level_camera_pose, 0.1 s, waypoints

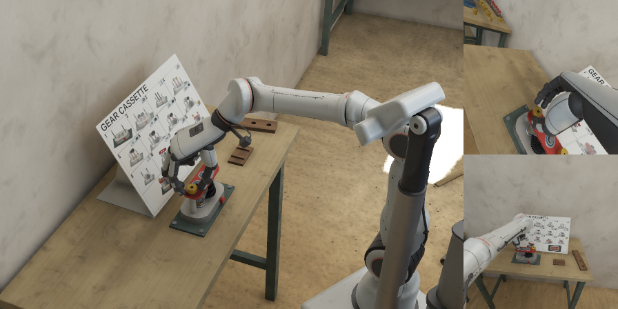R -113 1115 1292, -5 100 0, -99 -5 -13, 32, tips 21 40 177, 34 93 178, 8 93 178, -14 57 94, -31 55 85. Base. Camera 1246, 0 62 79, 100 1 0
R472779573495600500401495487032t500500500i500500500m500500500r500500500l500500500 B500500500

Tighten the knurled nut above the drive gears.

R472779573495600500401495486033t500501500m500501500 B500500499
